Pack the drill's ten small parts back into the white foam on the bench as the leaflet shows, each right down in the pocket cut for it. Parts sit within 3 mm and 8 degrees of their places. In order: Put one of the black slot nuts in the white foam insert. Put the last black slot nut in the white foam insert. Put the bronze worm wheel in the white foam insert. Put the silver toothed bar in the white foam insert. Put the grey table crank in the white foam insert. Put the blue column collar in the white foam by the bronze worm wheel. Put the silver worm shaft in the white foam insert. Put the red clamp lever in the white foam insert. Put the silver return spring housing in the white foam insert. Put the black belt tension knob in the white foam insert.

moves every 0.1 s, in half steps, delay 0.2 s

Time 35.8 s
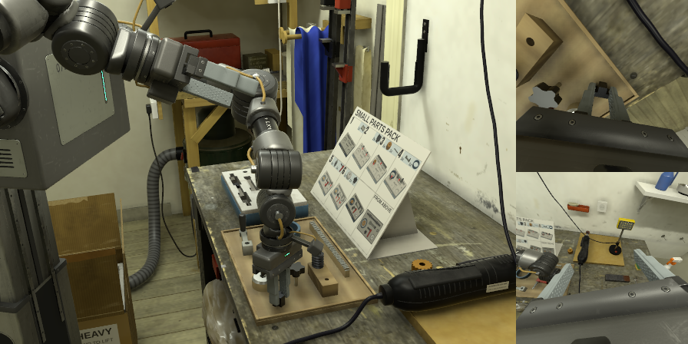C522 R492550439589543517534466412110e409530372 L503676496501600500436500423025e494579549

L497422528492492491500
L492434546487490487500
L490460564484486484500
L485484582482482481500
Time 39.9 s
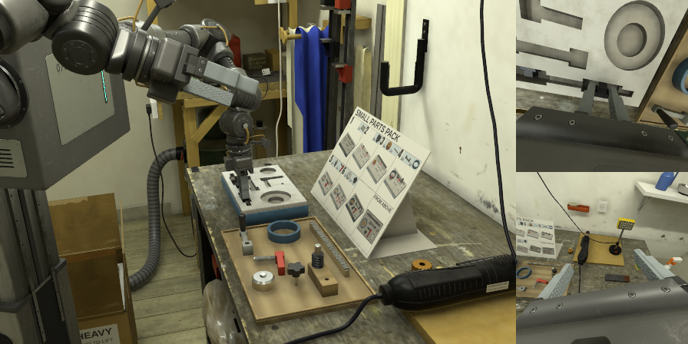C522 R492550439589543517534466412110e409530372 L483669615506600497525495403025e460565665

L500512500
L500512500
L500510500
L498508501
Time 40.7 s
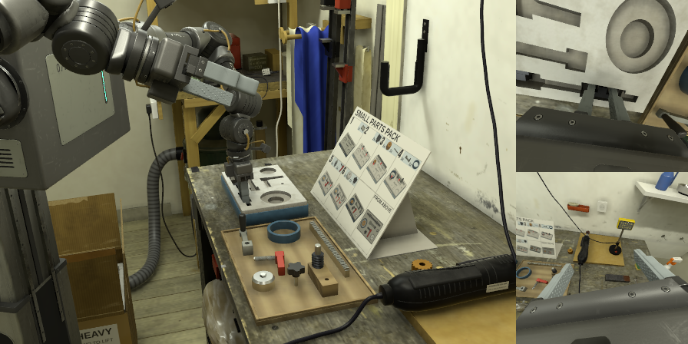C522 R492550439589543517534466412110e409530372 L482674615506600497525495403025e461567664

L502508499503500505500
L502510499503500505500
L502510499
L499506498502500503500
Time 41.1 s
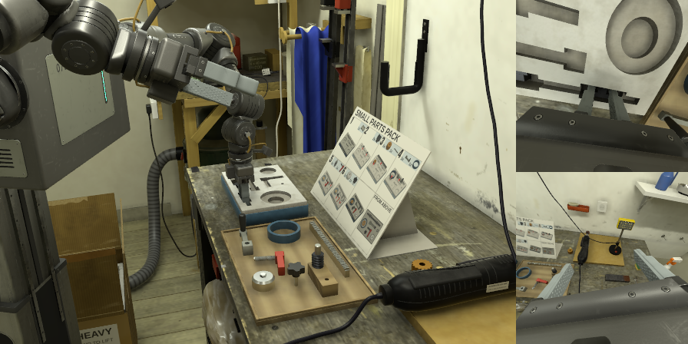C522 R492550439589543517534466412110e409530372 L482675615503600499525498403025e464568662

L500502500501500502500
hold
hold
L500504500500500500514
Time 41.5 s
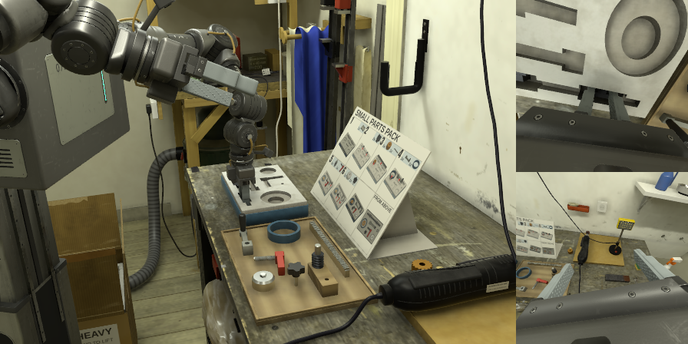C522 R492550439589543517534466412110e409530372 L482676615501600500525500403025e466568661

L500504500500500500510
hold
hold
hold
hold
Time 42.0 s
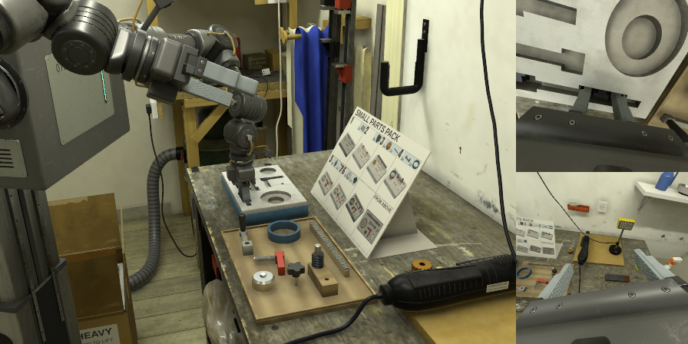C522 R492550439589543517534466412110e409530372 L482676615501600500525500403035e466569661

L500488500
L500474500
L500458500
L498450501
L500454500
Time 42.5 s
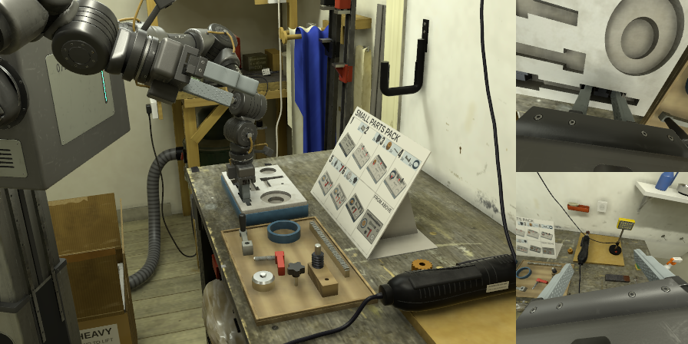C522 R492550439589543517534466412110e409530372 L483673615501600500525500403035e465567662

L500466500
L498484501
hold
L500500500
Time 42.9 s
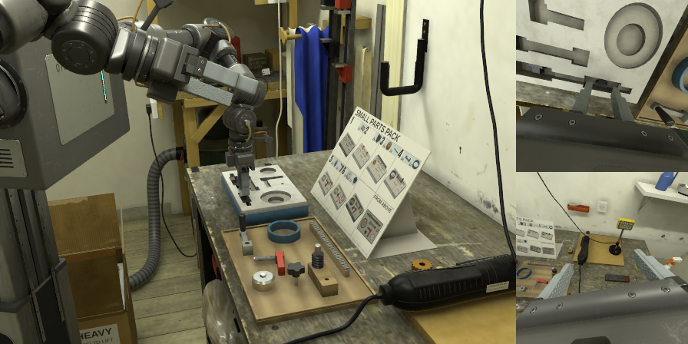C522 R492550439589543517534466412110e409530372 L482665615501600500525500403035e463564663

hold
hold
hold
B500500499
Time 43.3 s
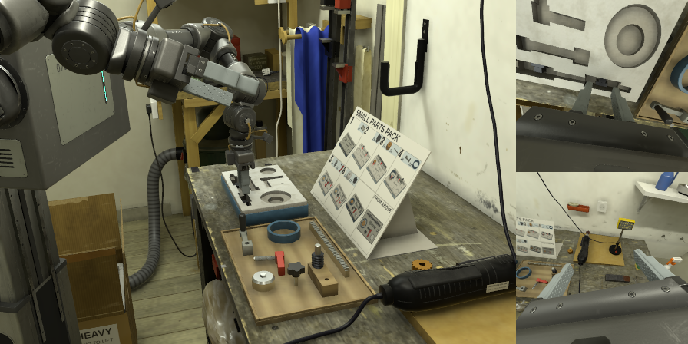C522 R492550439589543517534466412110e409530372 L482664615501600500525500403035e463563664

B500500490
B500500475
R498500497 B500500457
L499498496 B500500443
L501498494 B500500433
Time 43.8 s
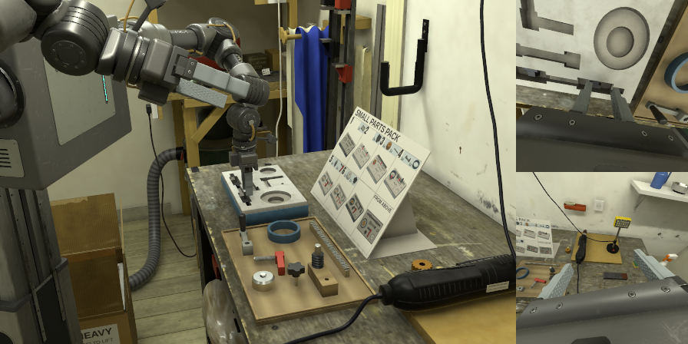C522 R488550435589543513530466411110e404530371 L486665611501600500521500402035e467563661

R497500495 B500500430
B500500433
B500500441
L499500503 B500500454
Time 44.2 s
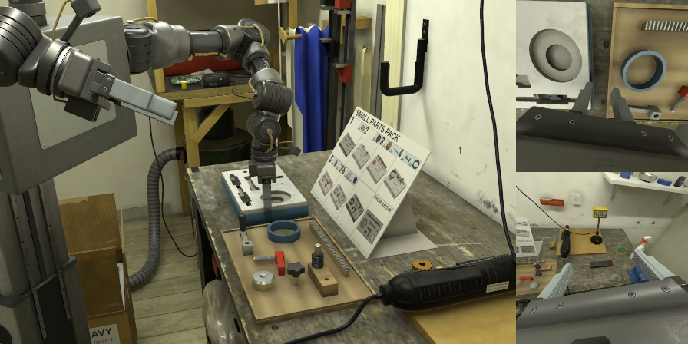C522 R468550415590543496513466407110e375530369 L500664588501600500502500400035e490564643

B500500470
R502500503 L499500503 B500500487
R505500504
L501502504
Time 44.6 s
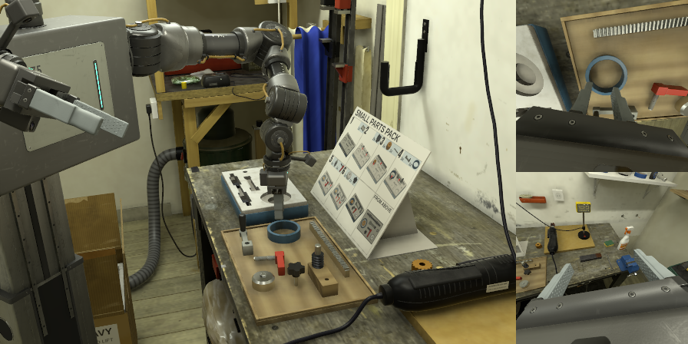C522 R454550405589543486501466406110e353530370 L507664573501600500490500401035e505563626

hold
hold
hold
L499496498
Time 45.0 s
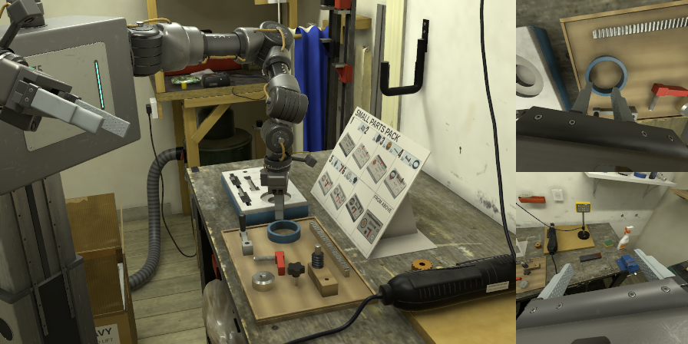C522 R455550406589543486501466406110e353530371 L507665573501600500490500401035e505563626

L507482496499500496500
L516462492499500488500
L528438484499500481500
L540426473499500474500
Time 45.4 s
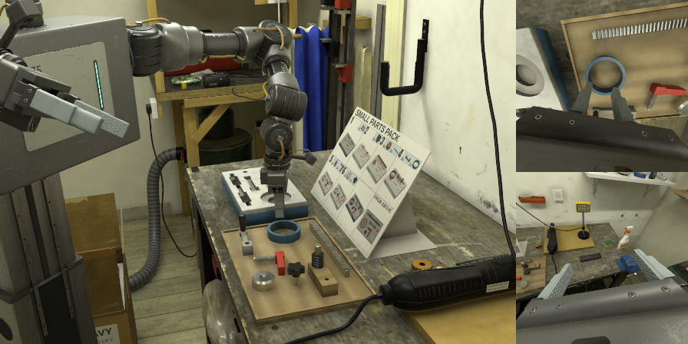C522 R455550405589543486501466406110e353530371 L507662573503600499490500401035e505563626

L556444462498498468500
L571468452497498466523
L586490445495498472500
L594498439494500477500e528500452
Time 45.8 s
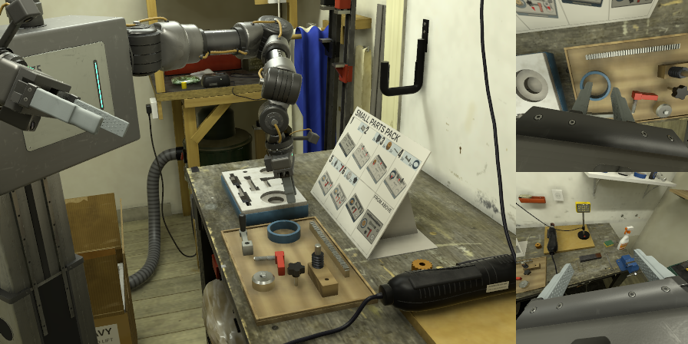C522 R454550405589543486501466406110e353530371 L517650567522598498491500400035e506559625

L597502440493500483500
L596498438494500487500
L596498438493500490500
L595498437493500493500
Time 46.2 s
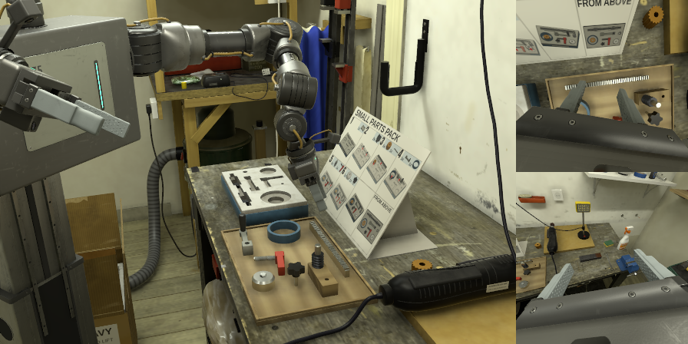C522 R455550405589543486501466406110e353530371 L536650555536593495491498400058e512560616

L596500438
L596500438496500498500e524502436
L597500437e525498426
L596502438e523500420
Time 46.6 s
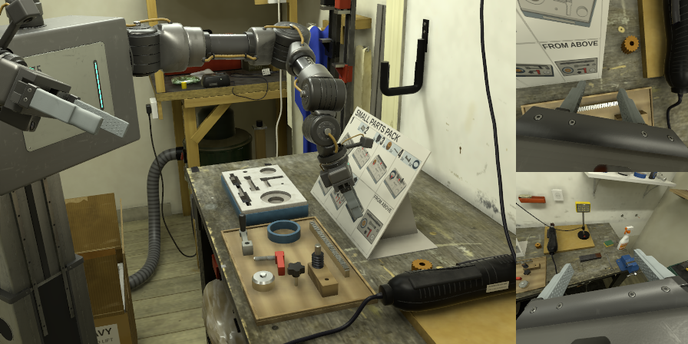C522 R455550405589543486501466406110e353530371 L555649543539592492491495401058e516561605

L590514440501500497500
L586530445505498497500
L574554453506496498500
L563574460505496497500
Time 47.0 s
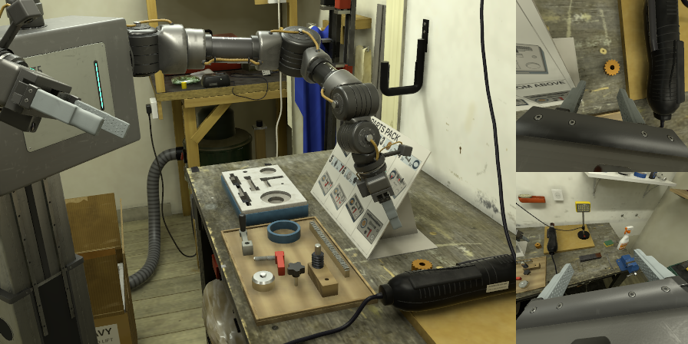C522 R455550405589543486501466406110e353530371 L574651530540591492491495400058e521562589

L544576473507498496500
L529562483505498497500
L515540490
L505520497501500497500
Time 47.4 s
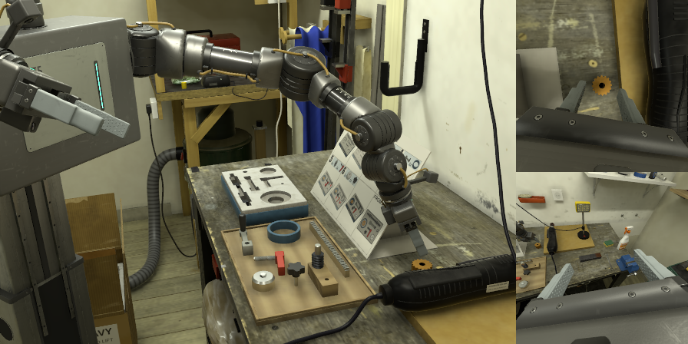C522 R455550405589543486501466406110e353530371 L586665523541591497494500400058e522571569

hold
hold
hold
hold
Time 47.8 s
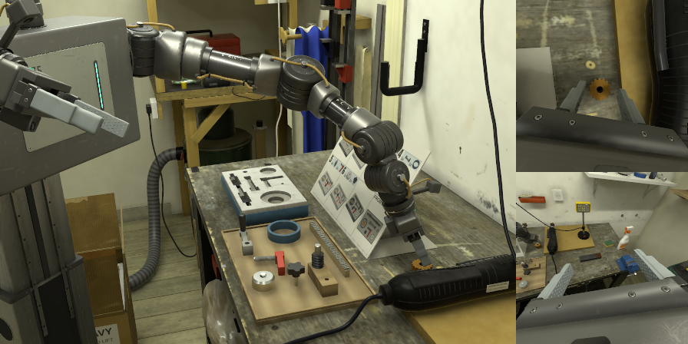C522 R455550405589543486501466406110e353530371 L587669522542591498494500400058e520575563

L501516502
L502530503500498500500
L499538503
L501534502
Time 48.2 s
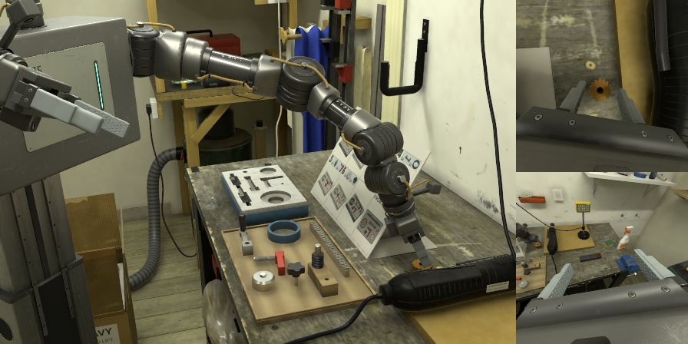C522 R455550405589543486501466406110e353530371 L587671522542591498494500400058e520576563

L501526502
L498516501
L500504500
hold
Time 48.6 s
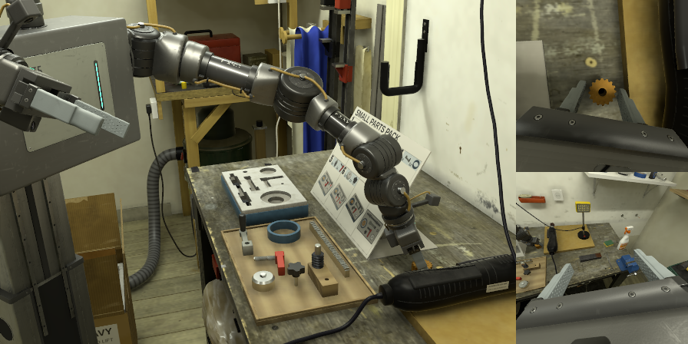C522 R455550405589543486501466406110e353530371 L587677523542591498495500400058e518581560

L500500500500500500460
L500500500500500500460
L500500500500500500460
L500500500500500500460
L498500501500500500490
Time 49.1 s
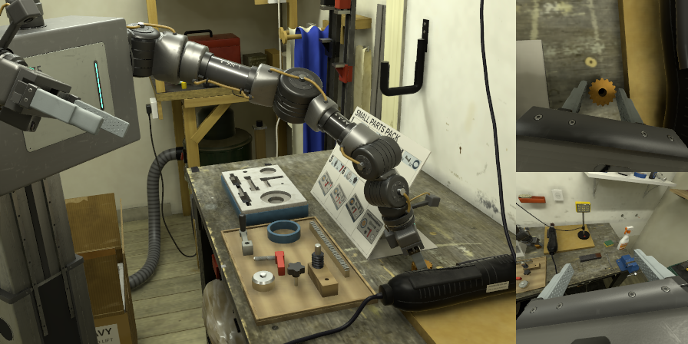C522 R455550405589543486501466406110e353530371 L587677523542591498495500400047e518582559

L498500501500500500490
L498500501500500500490
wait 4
L498482501
L494460502
L486426504494502499500
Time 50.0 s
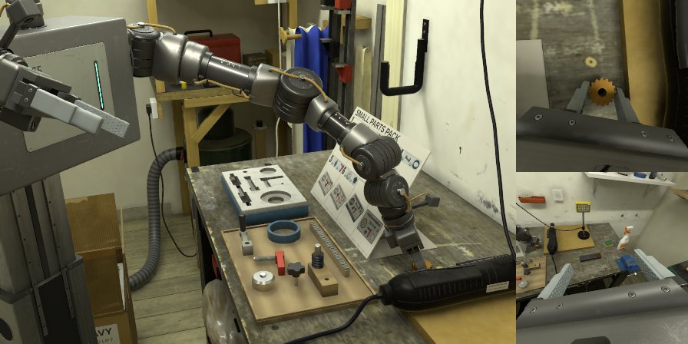C522 R455550405589543486501466406110e353530371 L587677523542591498495500400045e518582560

L467406508493506500500
L450410515492506498500e514432592
L430434518493508500500
L412466523494508502500
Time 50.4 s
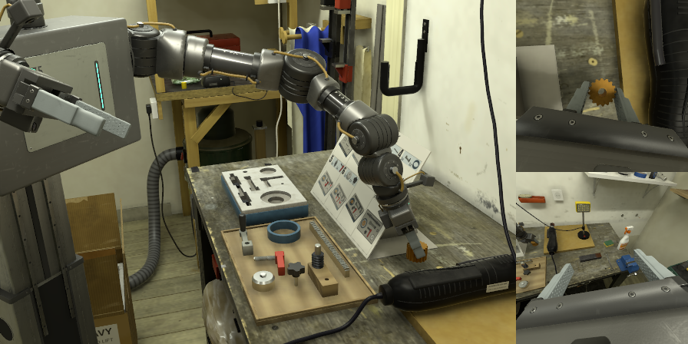C522 R455550405589543486502466406110e353530371 L581661524543590493492496400045e522569575

L399486525495508503500
L390498526495508503500
L386500528496508505500
L387498530496508505500
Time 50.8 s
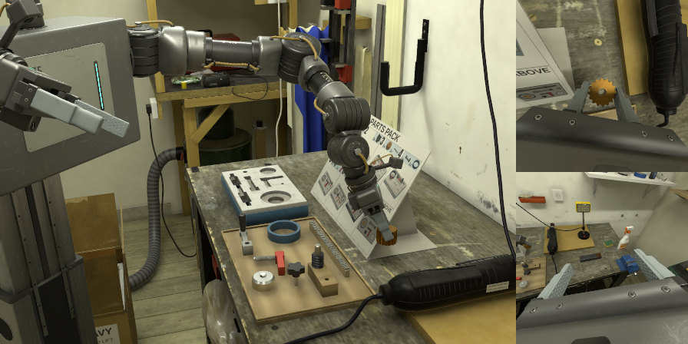C522 R455550405589543486501466406110e353530371 L565657529542590489487493401045e521566588

L394500528495508503500
L407502524494508502500e483500547
L425504517491508501500
L448508513491506501500
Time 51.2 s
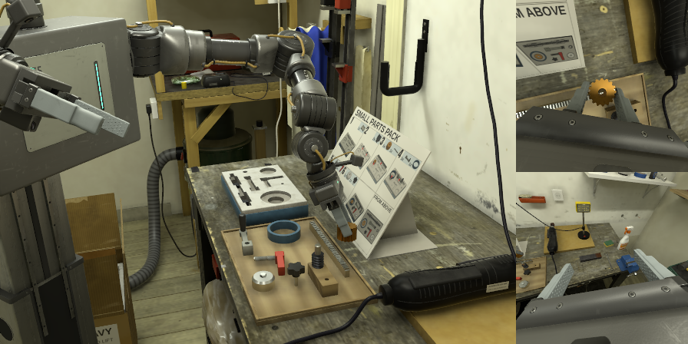C522 R455550405589543486501466406110e353530371 L543657534539590483482490402045e517566601

L465514509493504500500
L481510503
hold
L497500499
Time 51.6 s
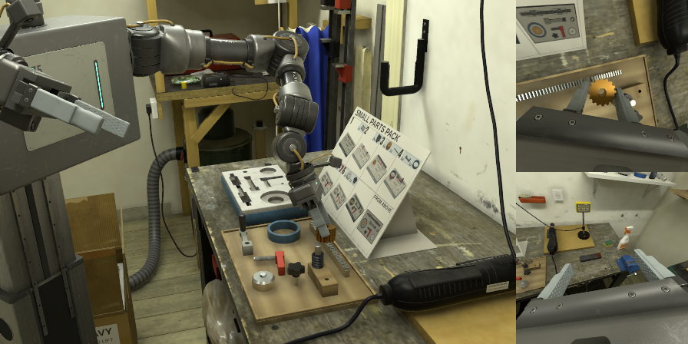C522 R455550405589543486501466406110e353530371 L533659537538589477478485404045e514568609

hold
hold
hold
hold
B500500507
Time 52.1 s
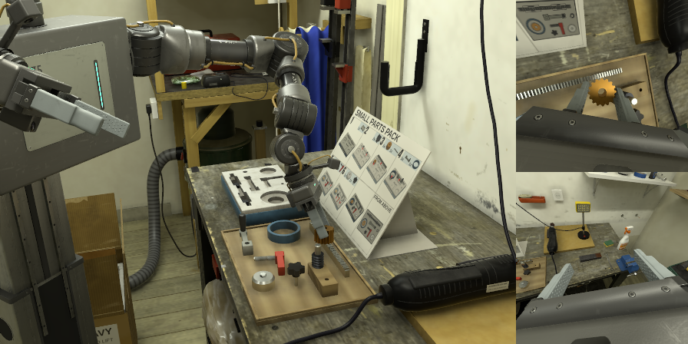C522 R455550405589543486501466406110e353530371 L532659537538589477478485404045e514568609

B500500520
R501500502 L499498503 B500500537
B500500550
B500500562
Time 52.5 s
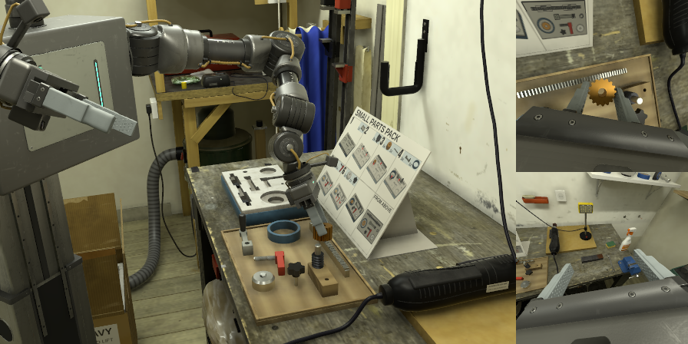C522 R461550409590543490506466406110e361530370 L531659544539589479483485403045e510568616

L501498504 B500500568
R499498503 L498498504 B500500574
B500500576
R497500499 B500500575
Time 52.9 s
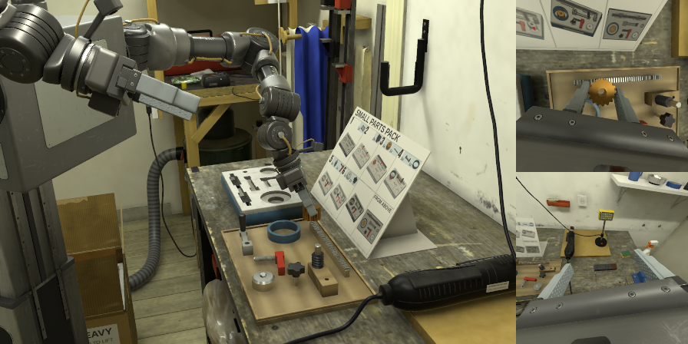C522 R482550428590543508524466409110e392530369 L525659574543590487502484401045e490568640

B500500570
B500500564
B500500553
B500500540
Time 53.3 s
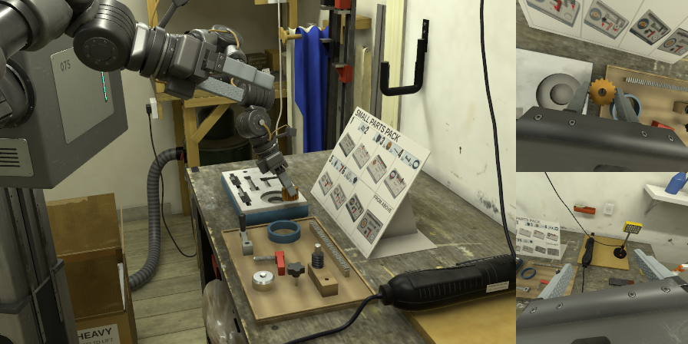C522 R498550449587543524540466415110e417530374 L514659600544589495520484403045e470568656

R497498495 L499496496 B500500524
L501496494
R497500492 L503496493
hold
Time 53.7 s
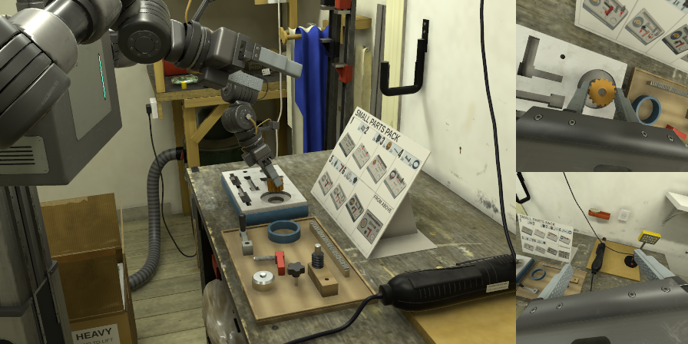C522 R506550462584543533549466420110e436530380 L506659614545589499530484406045e453568667

hold
hold
hold
hold
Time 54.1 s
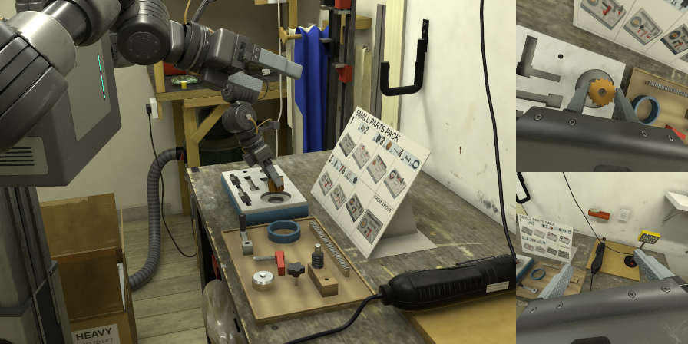C522 R505550460584543533549466420110e435530380 L506659613545589499530485406045e454568666

hold
hold
L497494499
L496492501
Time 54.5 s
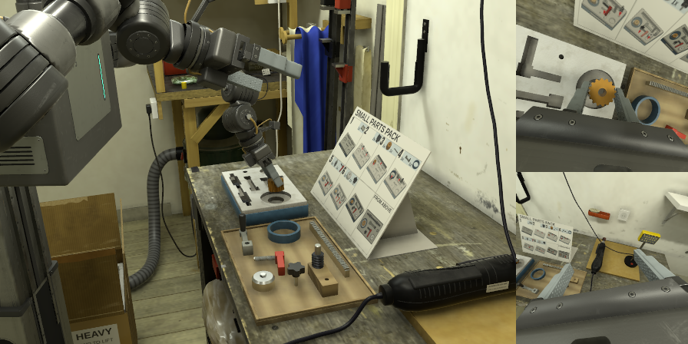C522 R505550461584543533549466420110e435530380 L506659613545589499530484406045e454568666

L497502502
L498516501
L498528501
L499532498
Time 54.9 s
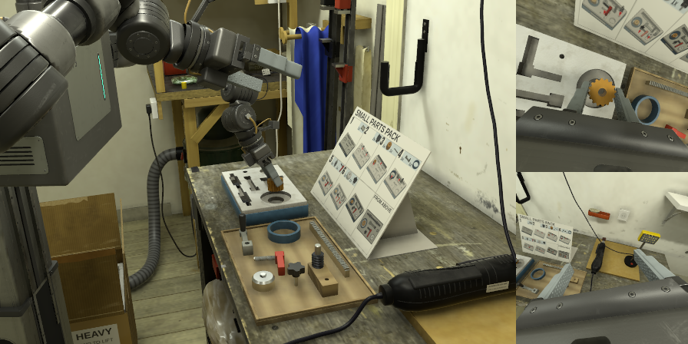C522 R505550461584543533549466420110e435530380 L506660613545589499530485406045e453569666

L499524498
L497510499
L498500501
L498500501
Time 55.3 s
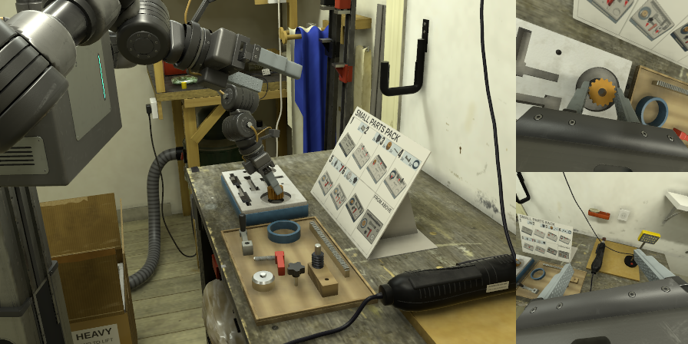C522 R505550461584543533549466420110e435530380 L506665613545589499530484406045e453572666

hold
hold
hold
L500500500
L498504501500502500500
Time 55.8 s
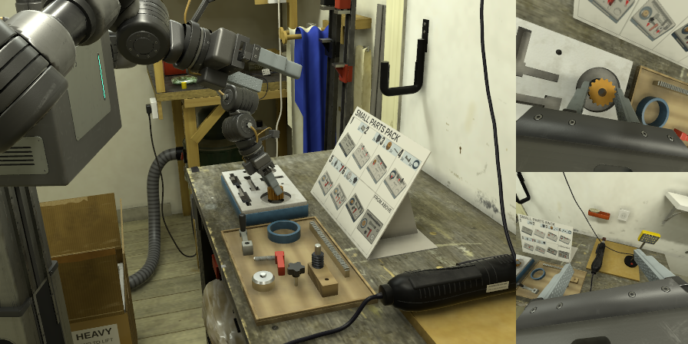C522 R505550461584543533549466420110e435530380 L506666613545589499530484406045e453572666

L498508501
L498508504
L497506507
L499506506504500502500
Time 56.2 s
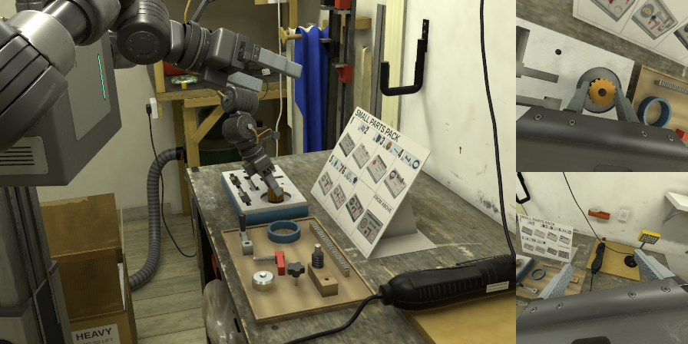C522 R505550461584543533549466420110e435530380 L506667614544590499529485406045e453572666

L498506501509500503500
L499508498515500504500
L501508497515500504500
L501506497515500504500
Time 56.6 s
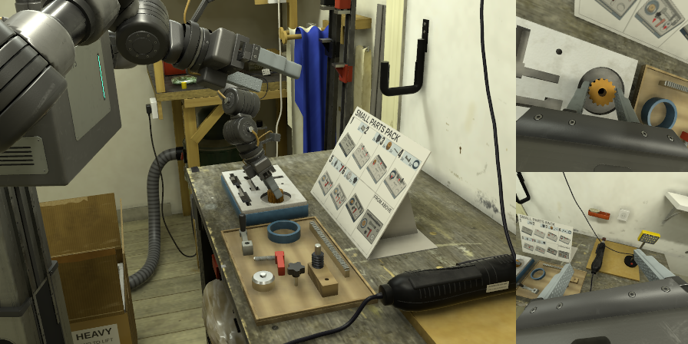C522 R505550461584543533548466420110e435530380 L506669614543590503529489405045e455573665

L501504497514500503500
L499504498
L499506498
hold
